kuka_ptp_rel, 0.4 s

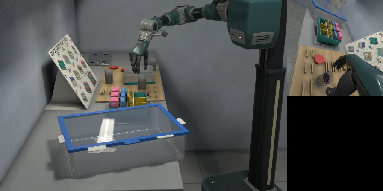R joints 62 68 -70 112 78 -51 0, 510 -194 112, 0 0 -100, 74 67 0, 61, tips 15 9 125, 24 86 126, 6 86 126, -10 40 66, -21 39 60. Torso joints 684. Base. Camera 1013 1654 644, -25 -91 -33, -96 27 -2

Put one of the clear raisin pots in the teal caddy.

PTP_REL {A1 -0.80, A2 -0.24, A3 -0.33, A4 0.04, A5 -0.89, A6 0.70, A7 0.39}
GRIP(56.5)
SET_thumb({thumb_x -0.1, thumb_y 4.6, thumb_z 0.0})
SET_index({index_x 0.0, index_y -4.2, index_z 0.0})
SET_middle({middle_x 0.0, middle_y -5.2, middle_z -0.4})
